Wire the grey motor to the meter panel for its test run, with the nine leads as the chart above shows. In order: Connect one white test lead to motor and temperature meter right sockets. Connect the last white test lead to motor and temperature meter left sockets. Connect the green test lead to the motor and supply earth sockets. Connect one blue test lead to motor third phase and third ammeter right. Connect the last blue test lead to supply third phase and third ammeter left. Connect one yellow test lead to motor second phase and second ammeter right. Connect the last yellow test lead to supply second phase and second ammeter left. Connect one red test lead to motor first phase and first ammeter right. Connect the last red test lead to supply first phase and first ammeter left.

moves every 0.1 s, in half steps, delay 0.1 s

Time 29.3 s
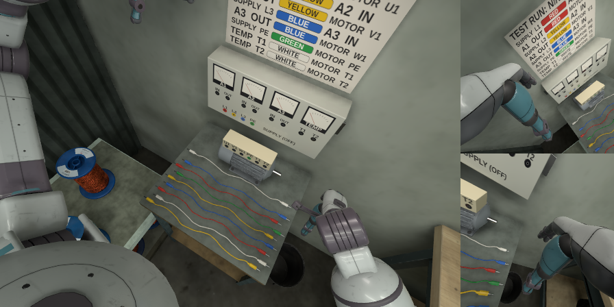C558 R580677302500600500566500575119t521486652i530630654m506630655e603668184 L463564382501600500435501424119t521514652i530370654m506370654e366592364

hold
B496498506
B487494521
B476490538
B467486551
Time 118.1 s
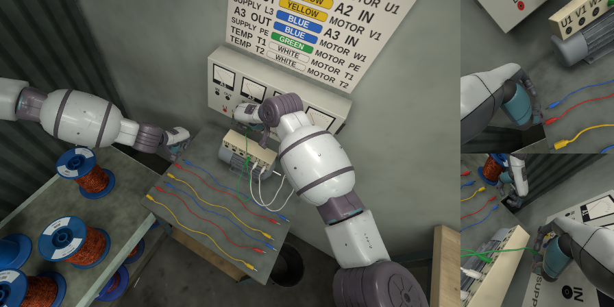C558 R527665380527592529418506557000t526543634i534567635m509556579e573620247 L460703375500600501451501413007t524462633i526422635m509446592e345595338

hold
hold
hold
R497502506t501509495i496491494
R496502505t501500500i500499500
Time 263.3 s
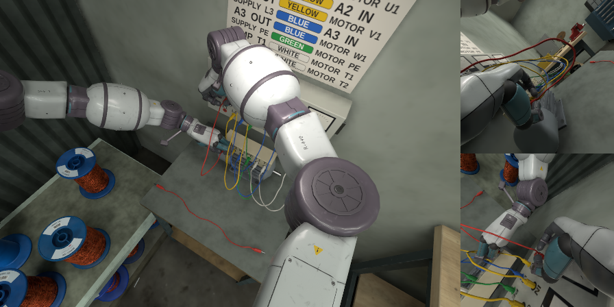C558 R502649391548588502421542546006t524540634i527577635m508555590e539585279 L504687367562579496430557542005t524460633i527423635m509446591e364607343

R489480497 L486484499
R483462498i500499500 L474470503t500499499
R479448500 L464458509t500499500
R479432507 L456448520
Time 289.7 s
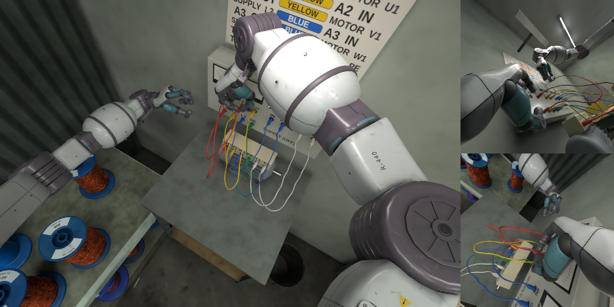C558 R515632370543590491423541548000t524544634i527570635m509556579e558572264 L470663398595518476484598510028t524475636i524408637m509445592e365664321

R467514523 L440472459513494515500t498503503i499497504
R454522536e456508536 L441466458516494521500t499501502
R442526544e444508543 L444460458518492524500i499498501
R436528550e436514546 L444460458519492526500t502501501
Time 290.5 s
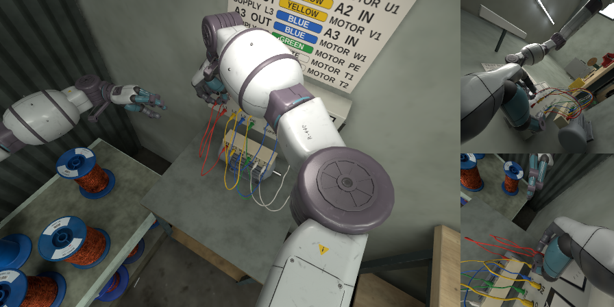C558 R495641386543590490423542548000t524544634i527570635m509556579e537577279 L445650381586551496452583528038t523482643i522402645m509445592e317645309

R485528527 L479484484508498509500
R498526520 L491492492505498504500
R505522513
R505514509
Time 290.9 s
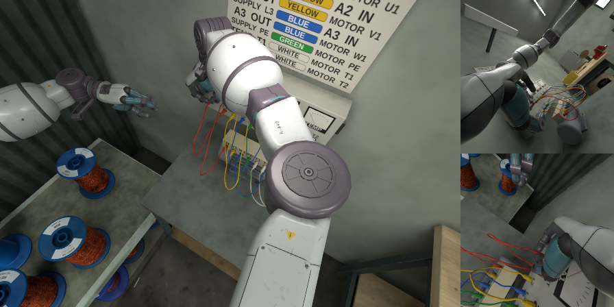C558 R491648392543590490423542548000t524544634i527570635m509556579e529582284 L440646377581558502445577532038t523482643i522402645m509445592e309636306

R503508505
Re500516500
hold
hold
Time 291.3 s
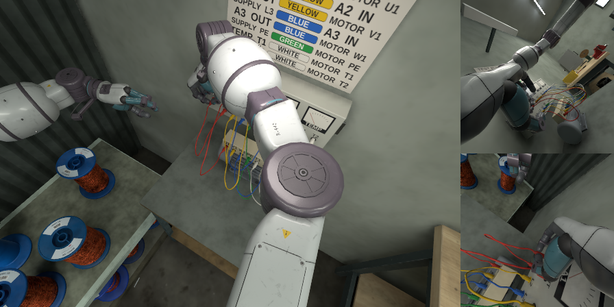C558 R491650393543590491423541548000t524544634i527570635m509556579e528585284 L441646377581558502445577532038t523482643i522402645m509445592e309636306

L500502500
hold
hold
hold
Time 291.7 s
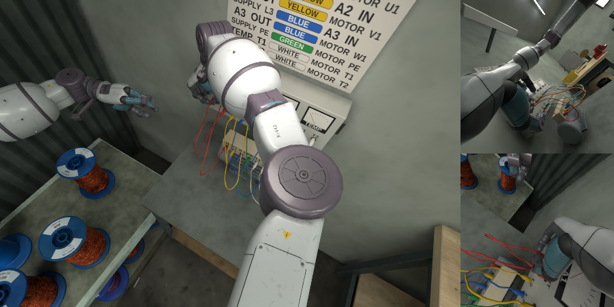C558 R491650393543590491423541548000t524544634i527570635m509556579e528585284 L440646377582558502445577532038t523482643i522402645m509445592e309636306

R502500503
R505500509
R505500513
R505500513
R506500510
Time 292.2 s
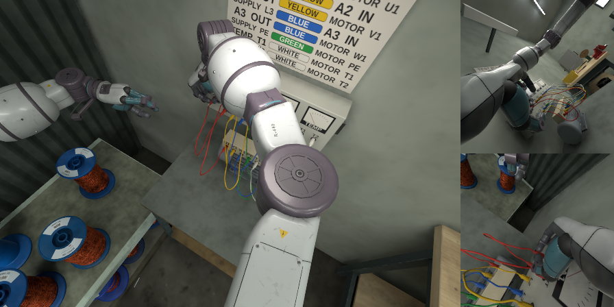C558 R492650395543590491423541548000t524544634i527570635m509556579e527586285 L441646377581558502445577532038t523482643i522402645m509445592e309636306

R505500509502500499500
R503500505
R502500503
hold
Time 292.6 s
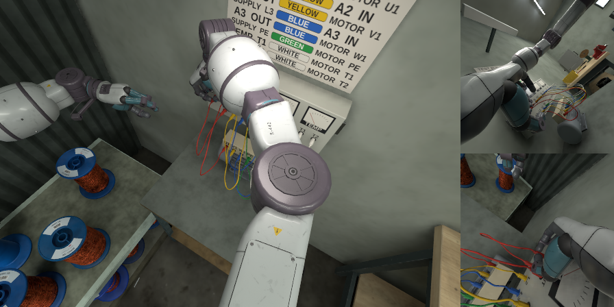C558 R493650396543590491423541549000t524544634i527570635m509556579e525586286 L440646377581558502445577532038t523482643i522402645m509445592e309636305

hold
hold
R501498502503498498500t502509496i502491496m500500501
R498496501507496496500t502514493i502487492
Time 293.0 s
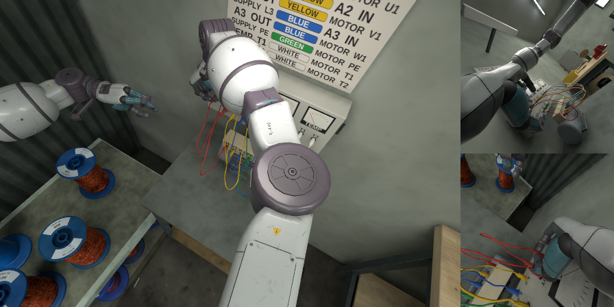C558 R493650397543590492423541549000t525544634i527570635m509556579e525586286 L440646377582558502445577532038t523482643i522402645m509445592e309636305

R497494502510496494500t502515492i502486491
R498492504512494493500t502515493i503485491m500500499
R499492505509496495500
R500492504503498498500
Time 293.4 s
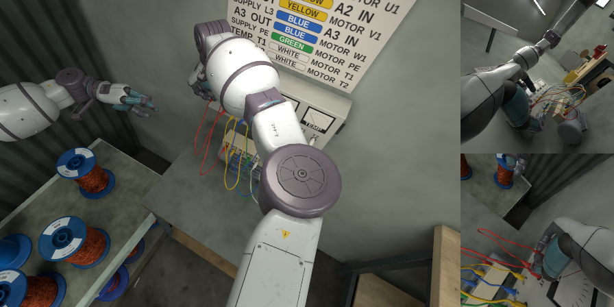C558 R493649397547588499423541549000t525545633i528570635m509556580e528585284 L440646377582558502445577532038t523482643i522402645m509445592e309636306

R500498507
R499500510
R500500512
R501502511
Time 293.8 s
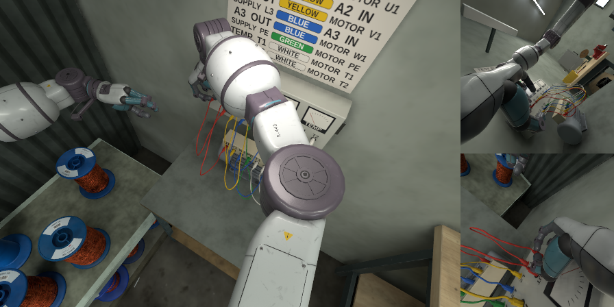C558 R493648398548588501423541549000t527545633i534568635m509556579e528584284 L441646377581558502445577532038t523482643i522402645m509445592e309636306

hold
hold
hold
hold
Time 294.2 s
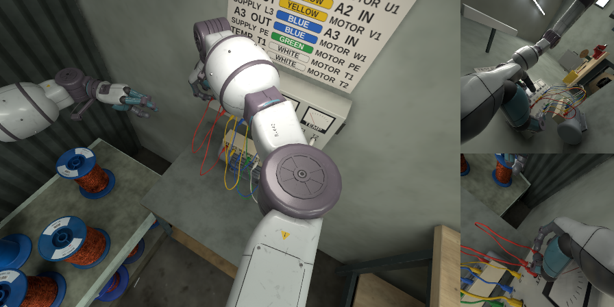C558 R493648399548588501423541549000t527545634i534568635m509556579e528585284 L440646376581558502445577532038t523482643i522402645m509445592e309636305

Rt501516492i497486491
hold
R500500504503500498500
R502496503509500495500
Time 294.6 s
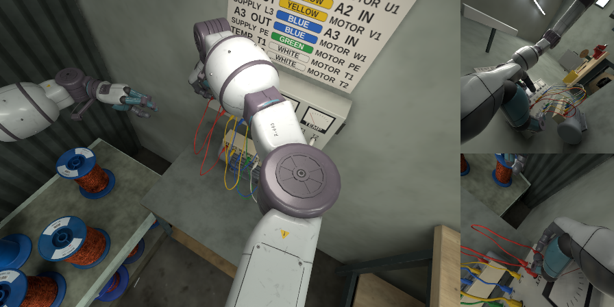C558 R493649399548588501423541549000t526545634i527570636m509556579e527585285 L440646377581558502445577532038t523482643i522402645m509445592e309636305

R501496502513498495500
R501498502515498494500
R501498502513498495500
R501498502510500497500
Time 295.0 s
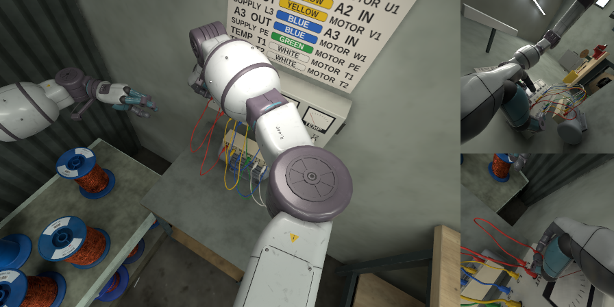C558 R493649399551586508424540551000t526545634i527570636m509556579e531584283 L440646377582558502445577532038t523482643i522402645m509445592e309636306

R502500503506500499500
R502500503
R501500506
hold
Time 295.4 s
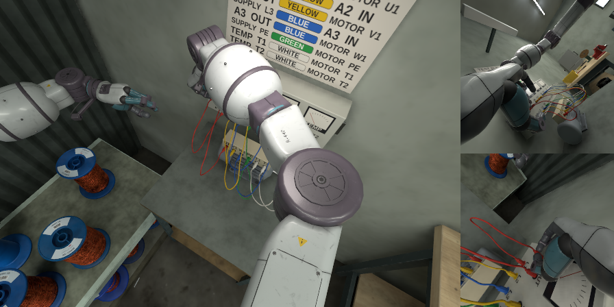C558 R493649399552584513424539553000t526544634i527570636m509556579e534583281 L440646377582558502445577532038t523482643i522402645m509445592e309636306

R501498506
hold
R504498507
hold
hold
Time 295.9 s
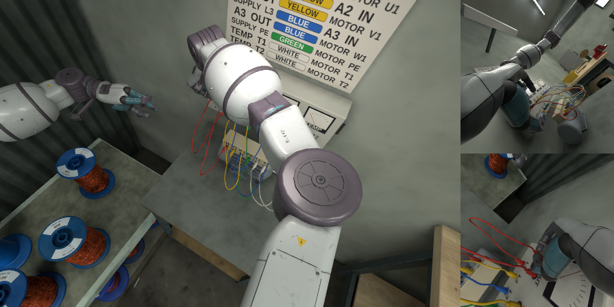C558 R493649400552584513424539553000t527544634i527570636m509556579e534583282 L440646377582558502445577532038t523482643i522402645m509445592e309636306

hold
R503500505t500510495i502491494
R502500503t500502499i500498499
Rt500499500i500501500
R501500502
R499502498497500499500t500499500i500501500
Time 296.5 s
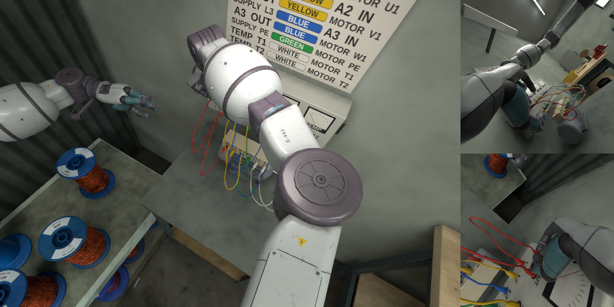C558 R493648400552584513424539553000t527543634i527570636m509556579e534583282 L440646377582558502445577532038t523482643i522402645m509445592e309636306

R498504497494500501500t500499500i500502500
R498504492492500502500t500496500i499504500
R496504489490498503500
R496502489489498504500
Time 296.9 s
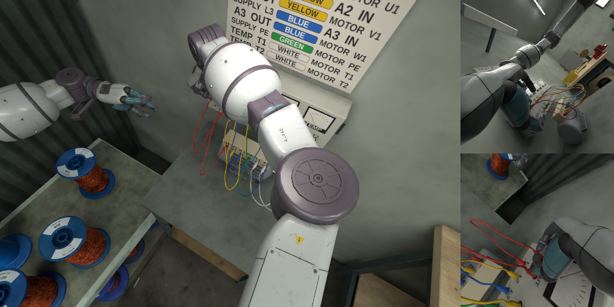C558 R493649399552585510424540551003t527541634i527573636m509556579e533584282 L440646377581558502445577532038t523482643i522402645m509445592e309636306

R496502489487498505500t499500500i500501500m500499504
R498502492490498503500t498502499m500500507
R499502494492500502500m500500507
Ri500500499m500500507
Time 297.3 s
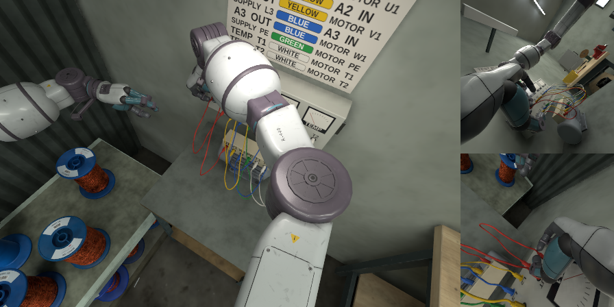C558 R492650396549587504422542546005t526539634i526575636m509555583e531585283 L440646377581558502445577532038t523482643i522402645m509445592e309636305

Rt499501500m500499506
Rm500499505
Rt499501500m500500503
Rm500500502
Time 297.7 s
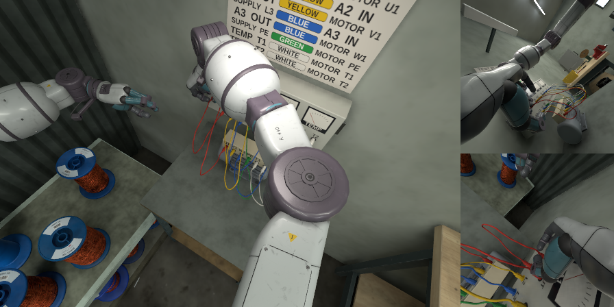C558 R492650396548588502422542546004t525541633i527575635m509554591e530586283 L440646377581558502445577532038t523482643i522402645m509445592e309636306

Rt499503500i500497500
R501500502t500505500i501495500
hold
Rt500504500i500495500
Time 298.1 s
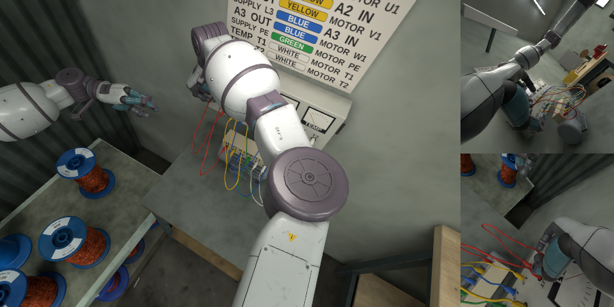C558 R492650396548588502422542546000t524544633i527571635m509554593e530586283 L440646377581558502445577532038t523482643i522402645m509445592e309636306

Rt500498500i500495500
Rt500501499i500498499
R501500502t501507497i501494497m500500497
R502500503t502513495i502491495m500499496
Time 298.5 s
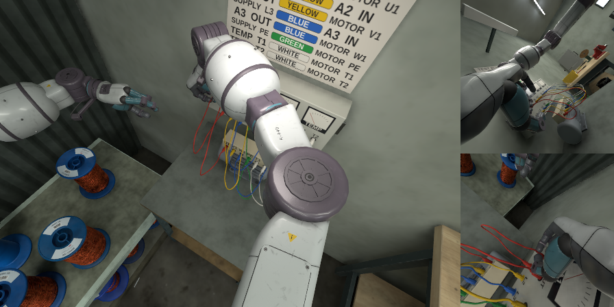C558 R492650396548588502422542546000t524544633i527568635m509554593e530586283 L440646377581558502445577532038t523482643i522402645m509445592e309636305

R503502505t501513494i502490494m500500496
R505504509t501514493i502489493m500500496
R508506514t502515493i503487493m500500496
R510506517t502515492m500500496
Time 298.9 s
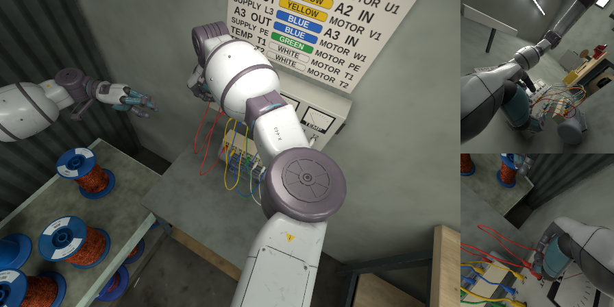C558 R492650396548588502422542546000t525547633i528567634m509554587e530586284 L440646376582558502445577532038t523482643i522402645m509445592e309636305

R511506519m500500496
R512506521m500500496e486518508
R510508517i503487493m500500496e486522508
R514510520e486514508
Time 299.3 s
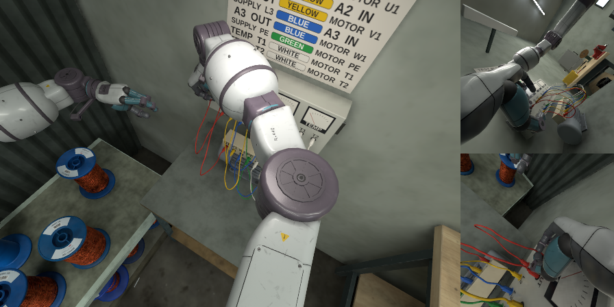C558 R493650398548588502422542546000t527546632i528566634m509554582e528588285 L440646376581558502445577532038t523482643i522402645m509445592e309636305

R515508522m500501498
R514510520
hold
hold
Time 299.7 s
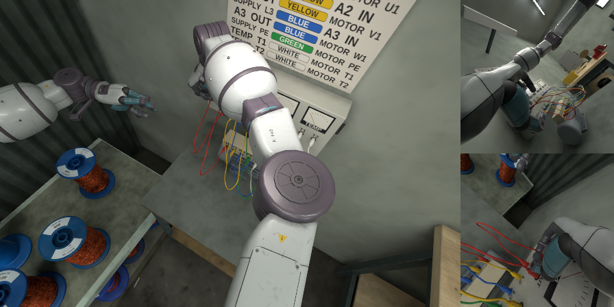C558 R493650398548587503422542546000t528546632i528566634m509555579e527589285 L440646376582558502445577533038t523482643i522402645m509445592e309636305

hold
R512506514
R510504510
R507502505
R502500499
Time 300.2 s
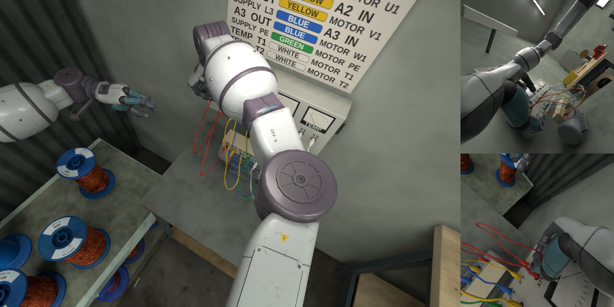C558 R493650398548587503422542546000t528546632i528566634m509555579e528589285 L440646376582558502445577532038t523482643i522402645m509445592e309636306

R500500496
R497498495
hold
hold
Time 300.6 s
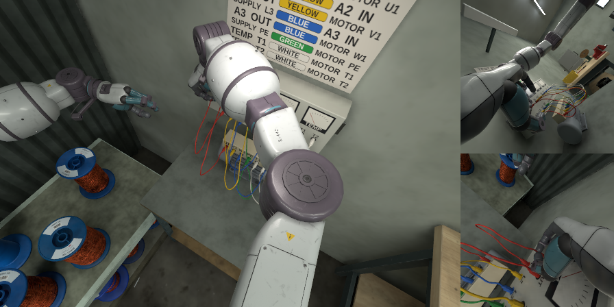C558 R493650397548587502422542546000t526546632i528567635m509555579e530588284 L441646377581558502445577532038t523482643i522402645m509445592e309636306

hold
Rt501514493i502489493
R497500499t500505497i501497497m500499505
Rt499496500i499507499m500500507
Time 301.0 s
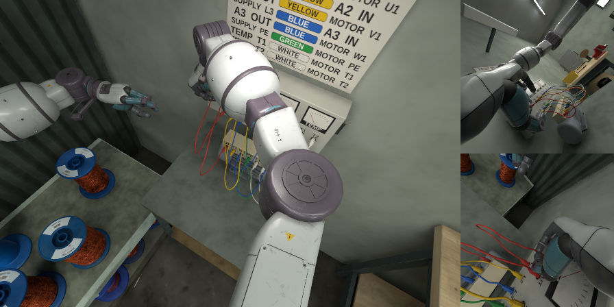C558 R493649397548588502422542546000t525547633i528567635m509555579e530588284 L441646377581558502445577532038t523482643i522402645m509445592e309636306

Rt499492501i499510500m500498510
R497498499t499491502i499510501m500500509
R497496499t499494501i499505501
R494490497t500499500
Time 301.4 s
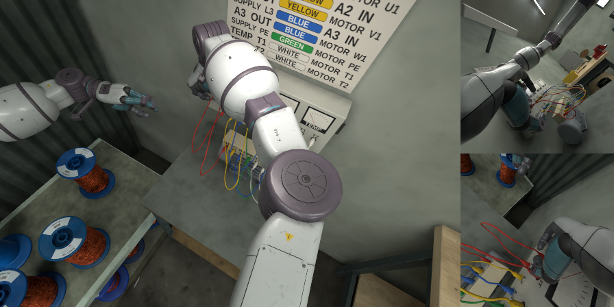C558 R492649397548588502422542546007t524538634i526578635m509554591e529588284 L440646377582558502445577532038t523482643i522402645m509445592e309636306

R489480497
R483464498
R479450500
R479434507e473462506
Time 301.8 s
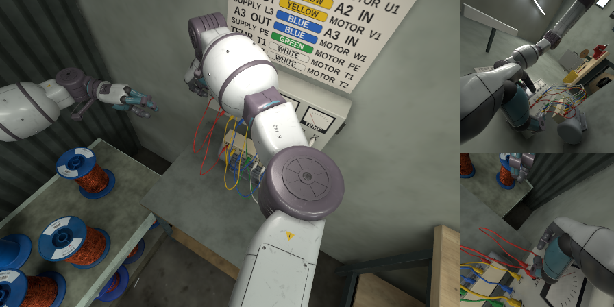C558 R490643397548588502422542546008t524539633i526578635m509554592e529586284 L441646377582558502445577532038t523482643i522402645m509445592e309636306

R482424513e466456508
R486432512e467462507
R489454509
R492472507
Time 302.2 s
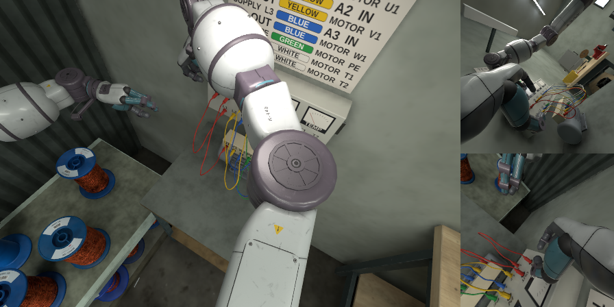C558 R486629399548588502422542546007t524539633i526578635m509554593e522578286 L440646377582558502445577532038t523482643i522402645m509445592e309636306

R496486505
hold
hold
hold
R500498493t500498500i500501500
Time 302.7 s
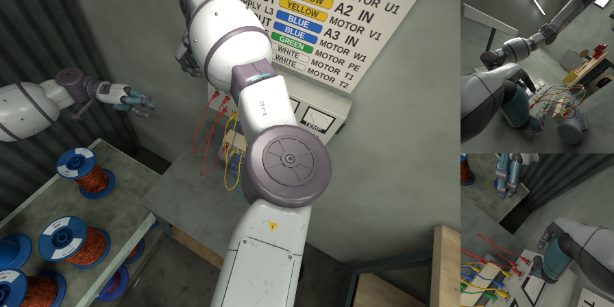C558 R485626400548588502422542546007t524539633i526578635m509554593e520576286 L440646377581558502445577532038t523482643i522402645m509445592e309636306

R499498482t500495500i499505500
R497496467t500492501i499508500
R496494452t500491500i499510500
R495490438501500502500t500490502i499510501
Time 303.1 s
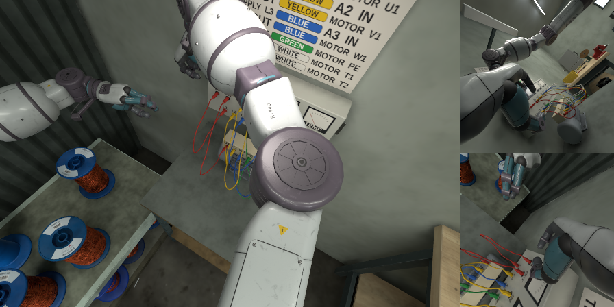C558 R485626396549587502422542546015t524534634i526583635m509554593e525576284 L440646377582558502445577532038t523482643i522402645m509445592e309636306

R497490430502500503500t497489507i498510506e572484461
R505488424506500506500t497491509i498508509
R513486421508498509500t498494506i498505507
R524486422512498514500t498498502
